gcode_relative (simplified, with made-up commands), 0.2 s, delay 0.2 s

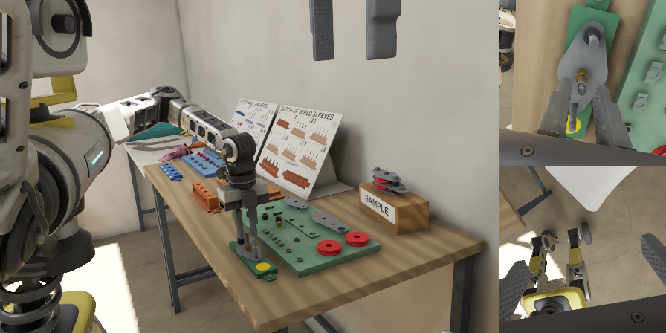R 398 -243 1310, 0 0 -100, 0 -100 0, 110. L 359 259 906, 0 1 -100, 97 22 0, 23. Base. Camera 244 -584 1308, 15 95 -27, 98 -18 -9

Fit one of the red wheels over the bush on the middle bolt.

T2 G91 G1 X41.4 Y-15.6 Z2.6 A0.0 B0.0 C0.0 S59.9
